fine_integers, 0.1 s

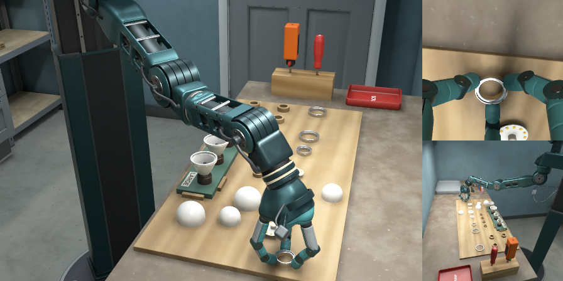R 719 118 26, 0 0 -100, -93 -38 0, 32, tips 0 -25 151, 19 11 150, -22 12 151. Base. Camera 1313 -286 642, -81 36 -47, 42 91 -3
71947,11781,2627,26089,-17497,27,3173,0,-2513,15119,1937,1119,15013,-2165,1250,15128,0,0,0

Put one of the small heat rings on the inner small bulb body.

71954,11783,2967,26088,-17496,41,1689,0,-1332,14735,690,349,14463,-623,354,14435,-10,0,2
